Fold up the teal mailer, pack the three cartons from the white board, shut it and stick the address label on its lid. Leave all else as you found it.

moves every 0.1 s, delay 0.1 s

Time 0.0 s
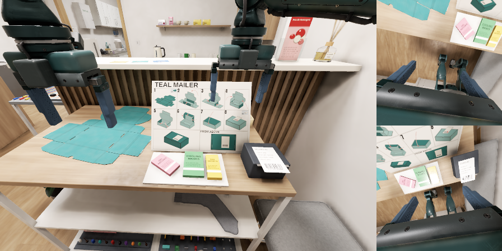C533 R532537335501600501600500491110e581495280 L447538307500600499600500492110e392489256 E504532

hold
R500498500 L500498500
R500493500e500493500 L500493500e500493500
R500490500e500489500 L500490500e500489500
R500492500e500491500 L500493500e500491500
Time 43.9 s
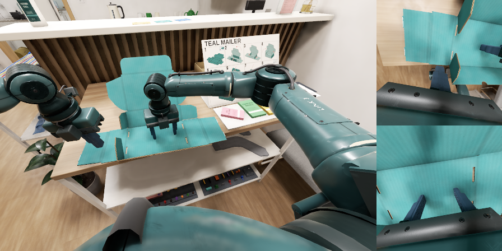C544 R476604341498600508596500529070e551544326 L431584314510599509599489506000e375536253 E482544

L499492502
hold
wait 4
L499502501
hold
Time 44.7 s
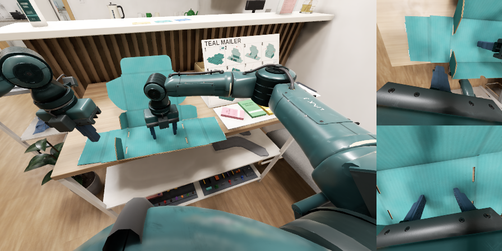C544 R476604341498600508596500529070e551544326 L431580315509599507600491501000e377533255 E482544

hold
hold
L501500505500511501540
L503499510500521502540
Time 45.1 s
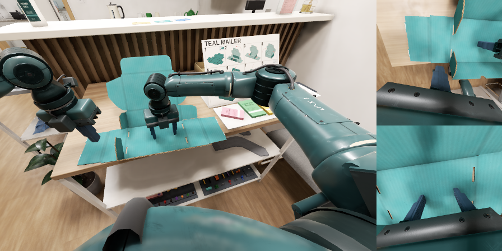C544 R477604341498600508596500529070e551544326 L431580315509599507600492500000e377533255 E482544

L505499513500525502540
L505499512500526503540
L505499512500526503540
L504499512500526503540e510495512
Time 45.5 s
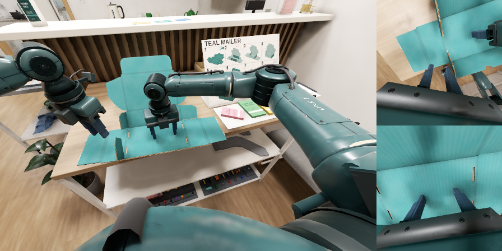C544 R477604341498600508596500529070e551544326 L433579320507600504593495463034e380533260 E482544

L504499512500525502540
L504498512500525502540
L504498513500526502540
L504499513500526503540
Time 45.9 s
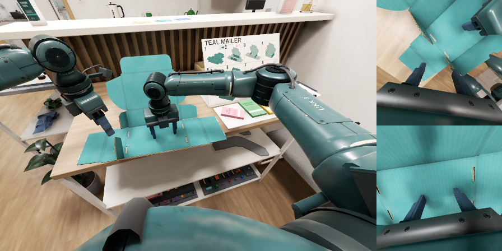C544 R477603341498600508596500529070e551543326 L435578324505600502573498431070e385531265 E482544

L505499512500526503536
L505499512500525503500
L504499512500525502500
L504501512500524502500
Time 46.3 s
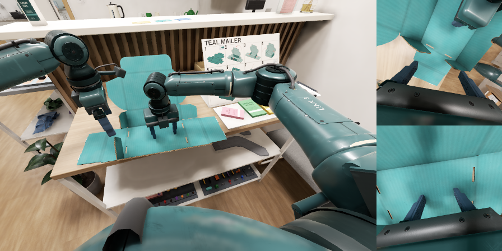C544 R476603341498600508596500529070e551543326 L437577329502600500541500409106e389531270 E482544

L505510509500517502500e508501507
L505519506500509501500e505504505
L503519503
L500515501
